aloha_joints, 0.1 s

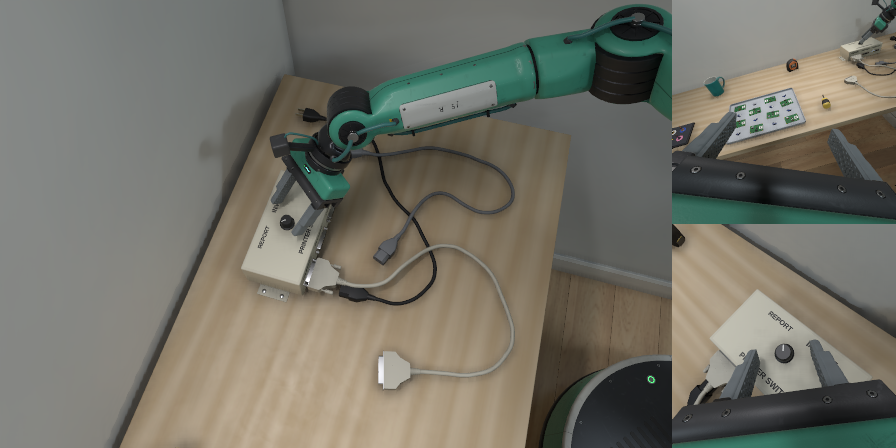R joints -4 78 -4 65 -76 44 -36, 537 -808 92, 62 1 -78, 1 -100 0, 60. L joints 40 40 -31 135 -121 63 -9, 515 71 339, 52 -75 -39, -85 -40 -35, 110. Torso joints 665. Camera 642 -414 875, -18 -39 -90, -85 52 -5
[0.697, 0.697, -0.545, 2.356, -2.107, 1.103, -0.164, 1.00, -0.066, 1.358, -0.068, 1.131, -1.326, 0.772, -0.632, 0.55, 0.665]

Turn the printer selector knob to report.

[0.698, 0.696, -0.545, 2.356, -2.107, 1.104, -0.164, 1.00, -0.307, 1.398, 0.163, 1.188, -1.301, 0.781, -0.611, 0.55, 0.665]
